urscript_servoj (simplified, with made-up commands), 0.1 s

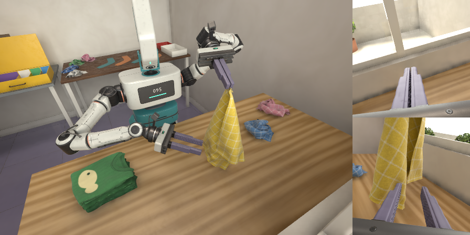R joints 75 45 -74 118 -138 28 40, 547 24 950, 60 77 -21, 79 -61 2, 42. L joints 143 42 -99 106 -101 63 59, 560 121 1203, 90 -22 -37, -24 -97 0, 2. Torso joints 194. Base. Camera 960 -233 1450, -75 31 -59, 42 91 -6
right: servoj([1.3008, 0.7909, -1.2963, 2.0597, -2.4169, 0.4928, 0.7003])
right: rq_move(172)
left: servoj([2.4911, 0.7399, -1.7331, 1.8455, -1.7563, 1.0975, 1.0305])
left: rq_move(251)
set_torso([0.194])
set_base([0.000, 0.000, 0.0000])

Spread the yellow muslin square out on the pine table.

right: servoj([1.4310, 0.7680, -1.3753, 2.0089, -2.2278, 0.5206, 0.6083])
left: servoj([2.4909, 0.7408, -1.7332, 1.8460, -1.7563, 1.0969, 1.0304])
left: rq_move(255)
